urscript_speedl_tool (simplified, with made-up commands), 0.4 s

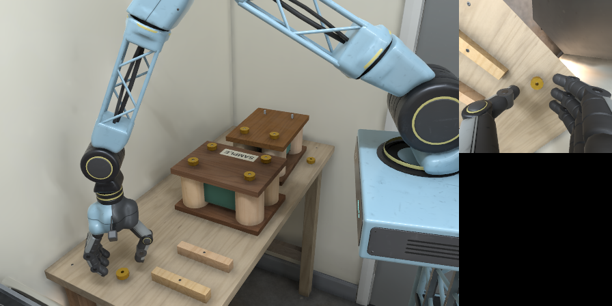R -287 690 772, -1 100 0, -98 -1 -19, 61, tips 0 -44 176, 30 41 178, 0 41 178, -30 41 178. Base. Camera 754, -1 47 88, 100 3 0

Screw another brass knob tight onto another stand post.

speedl(in_tool([0.001, 0.004, 0.044, 0.00, 0.00, 0.00]), a=5)
rq_move(204)
set_thumb([0.000, 0.035, 0.000])
set_index([0.000, -0.035, 0.000])
set_middle([0.000, -0.035, 0.000])
set_ring([0.000, -0.035, 0.000])
set_base([0.000, 0.000, 0.000])
